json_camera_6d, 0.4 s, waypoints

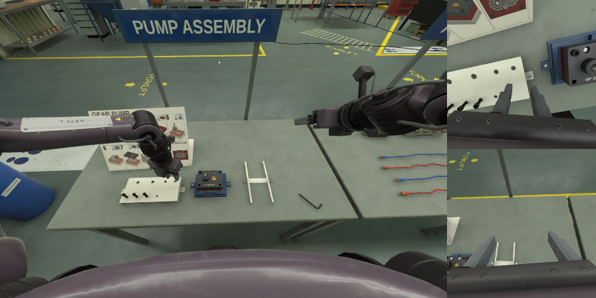R 280 -89 463, -8 -11 99, 99 -9 7, 92. L -215 116 627, 0 62 78, 96 21 -16, 32. Base. Camera 674, 0 -62 -78
{"right": {"position": [0.280, -0.089, 0.463], "rotation": [-0.080, -0.990, -0.118, 0.993, -0.089, 0.074], "gripper": 0.092}, "left": {"position": [-0.215, 0.116, 0.627], "rotation": [0.264, -0.756, 0.599, 0.964, 0.207, -0.165], "gripper": 0.032}, "base": [0.000, 0.000, 0.000]}

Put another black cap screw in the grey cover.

{"right": {"position": [0.280, -0.089, 0.463], "rotation": [-0.080, -0.990, -0.117, 0.993, -0.089, 0.073], "gripper": 0.092}, "left": {"position": [-0.262, 0.132, 0.616], "rotation": [-0.592, -0.631, 0.501, 0.806, -0.464, 0.367], "gripper": 0.032}, "base": [-0.001, 0.000, 0.001]}
